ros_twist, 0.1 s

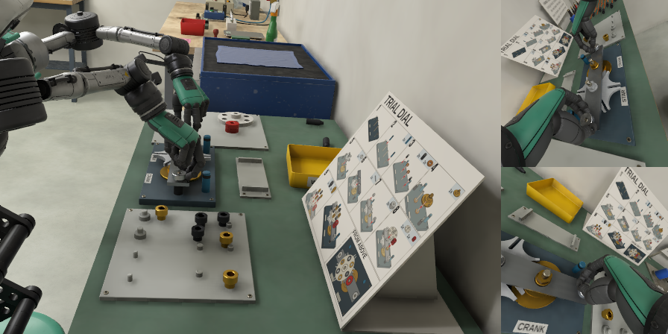R 550 -76 56, 0 2 -100, 98 -22 -1, 0, tips 26 51 118, 23 59 124, 7 65 125, -10 43 56, -22 42 51. L 550 172 56, -1 0 -100, -49 87 0, 19, tips 23 -30 124, 24 -64 125, 5 -63 125, -10 -43 56, -22 -42 51. Base. Camera 575 -1062 505, 11 91 -40, 99 -9 9

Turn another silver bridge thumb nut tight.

right_twist: {linear: {x: 0.000, y: 0.000, z: 0.000}, angular: {x: 0.00, y: 0.00, z: 0.00}}
right_gripper: {position: 0.000}
right_thumb: {thumb_x: -0.020, thumb_y: -0.110, thumb_z: 0.040}
right_index: {index_x: 0.002, index_y: 0.060, index_z: 0.010}
right_middle: {middle_x: 0.007, middle_y: 0.060, middle_z: 0.022}
right_ring: {ring_x: 0.001, ring_y: -0.012, ring_z: 0.022}
right_little: {little_x: 0.006, little_y: -0.008, little_z: 0.017}
left_twist: {linear: {x: 0.000, y: 0.000, z: 0.000}, angular: {x: 0.00, y: 0.00, z: 0.00}}
left_gripper: {position: 0.005}
left_thumb: {thumb_x: 0.048, thumb_y: 0.130, thumb_z: 0.041}
left_index: {index_x: 0.003, index_y: -0.079, index_z: 0.020}
left_middle: {middle_x: -0.010, middle_y: -0.061, middle_z: 0.020}
left_ring: {ring_x: 0.000, ring_y: 0.000, ring_z: 0.000}
left_little: {little_x: 0.000, little_y: 0.000, little_z: 0.000}
cmd_vel: {linear: {x: 0.000, y: 0.000}, angular: {z: 0.00}}
